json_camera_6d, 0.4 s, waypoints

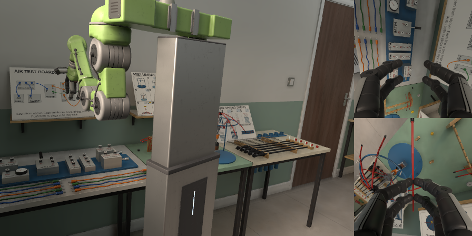R 99 -75 1712, 24 89 39, -97 20 15, 0, tips 18 -7 146, 18 8 146, -18 7 146, -18 -7 146. L -512 -117 1350, -28 82 50, -50 -57 65, 40, tips 18 28 147, 18 -28 146, -18 -28 147, -18 28 146. Base. Camera 639, 7 -97 -22
{"right": {"position": [0.099, -0.075, 1.712], "rotation": [-0.056, 0.417, -0.907, -0.969, 0.195, 0.150], "gripper": 0.000, "thumb": [0.018, -0.007, 0.146], "index": [0.018, 0.008, 0.146], "middle": [-0.018, 0.007, 0.146], "ring": [-0.018, -0.007, 0.146]}, "left": {"position": [-0.512, -0.117, 1.350], "rotation": [-0.821, 0.067, -0.567, -0.498, -0.569, 0.655], "gripper": 0.040, "thumb": [0.018, 0.028, 0.147], "index": [0.018, -0.028, 0.146], "middle": [-0.018, -0.028, 0.147], "ring": [-0.018, 0.028, 0.146]}, "base": [0.000, 0.000, 0.000]}

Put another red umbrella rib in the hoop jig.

{"right": {"position": [0.144, -0.100, 1.711], "rotation": [-0.486, 0.511, -0.709, -0.822, 0.009, 0.570], "gripper": 0.000, "thumb": [0.018, 0.006, 0.139], "index": [0.018, -0.011, 0.136], "middle": [-0.018, -0.012, 0.136], "ring": [-0.018, 0.011, 0.137]}, "left": {"position": [-0.512, -0.117, 1.350], "rotation": [-0.821, 0.068, -0.567, -0.498, -0.568, 0.655], "gripper": 0.040, "thumb": [0.018, 0.028, 0.147], "index": [0.018, -0.028, 0.146], "middle": [-0.018, -0.028, 0.147], "ring": [-0.018, 0.028, 0.146]}, "base": [0.000, 0.000, 0.000]}
